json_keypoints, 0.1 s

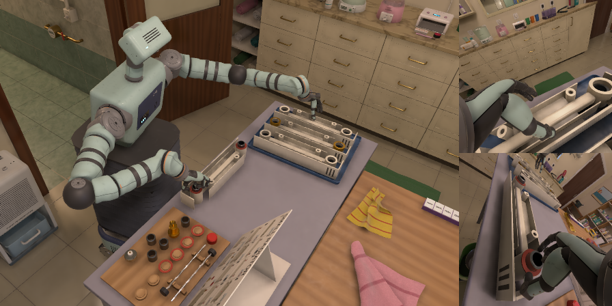R 418 -212 900, 0 0 -100, 82 57 0, 30, tips 13 10 91, 13 69 91, 5 37 58. L 747 380 932, 41 -17 -90, -17 -98 11, 66, tips 13 0 104, 18 -79 105, 3 -79 105. Base. Camera 821 -1034 1968, -23 68 -69, 93 36 4
{"right": {"points": [417.7, -211.8, 1019.7, 397.4, -226.1, 899.6, 438.8, -197.6, 899.7], "thumb": [12.6, 10.3, 90.8], "index": [13.3, 68.9, 91.5], "middle": [5.1, 37.3, 58.1]}, "left": {"points": [697.9, 400.1, 1039.6, 739.7, 337.8, 936.5, 753.9, 421.9, 927.2], "thumb": [12.9, -0.3, 104.4], "index": [17.9, -78.7, 105.3], "middle": [3.5, -78.7, 104.9]}, "base": [0.0, 0.0, 0.000]}

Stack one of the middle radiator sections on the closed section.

{"right": {"points": [417.5, -212.0, 1029.2, 397.2, -226.3, 909.1, 438.5, -197.7, 909.2], "thumb": [12.3, 10.4, 90.7], "index": [13.3, 69.2, 91.5], "middle": [5.1, 36.3, 62.1]}, "left": {"points": [697.9, 400.1, 1039.6, 739.7, 337.7, 936.6, 753.9, 422.1, 927.2], "thumb": [13.0, 0.0, 104.3], "index": [17.6, -78.3, 105.7], "middle": [3.5, -78.5, 104.7]}}
